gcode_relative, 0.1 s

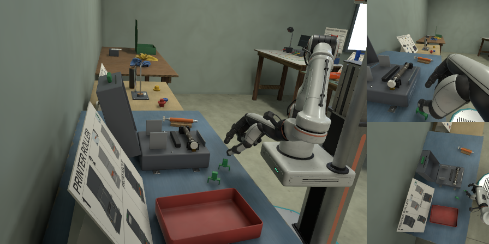R 473 292 93, 58 -24 -78, -3 -96 27, 19, tips 21 38 177, 22 96 178, 9 61 105, -14 58 94, -30 55 84. Camera 756 1184 527, -12 -92 -37, -99 10 7

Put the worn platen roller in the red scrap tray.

G91 G1 X5.4 Y-3.2 Z2.7 A-2.2 B2.8 C2.5 S19.2
